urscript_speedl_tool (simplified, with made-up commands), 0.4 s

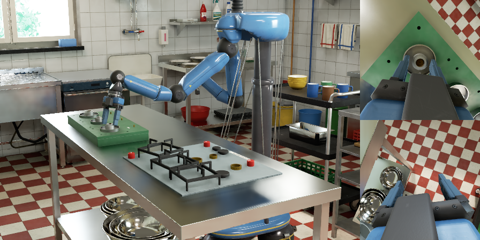R -9 615 3247, -48 82 30, 52 0 85, 94. L -348 559 2373, -17 94 -30, -87 0 49, 55. Base. Camera 650, 0 23 97, 100 1 0

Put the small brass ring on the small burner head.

right: speedl(in_tool([0.000, 0.000, 0.000, 0.00, 0.00, 0.00]), a=5)
right: rq_move(0)
left: speedl(in_tool([0.022, -0.089, -0.040, -0.06, 0.01, 0.15]), a=5)
left: rq_move(133)
set_base([0.000, 0.000, 0.000])
